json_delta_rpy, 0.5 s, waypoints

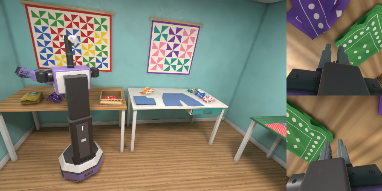R 553 -42 63, -21 -3 -98, 93 30 -21, 18. L 391 55 63, 12 -27 -95, 23 -93 29, 18. Base. Camera -1475 319 881, 70 -60 -39, -62 -78 9

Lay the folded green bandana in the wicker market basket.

{"right": {"position": {"x": 1.0, "y": 2.0, "z": 10.6}, "rotation": {"roll": 0.5, "pitch": -1.9, "yaw": -0.3}}, "left": {"position": {"x": -0.7, "y": 3.3, "z": 9.7}, "rotation": {"roll": 2.8, "pitch": 1.1, "yaw": 0.8}}}
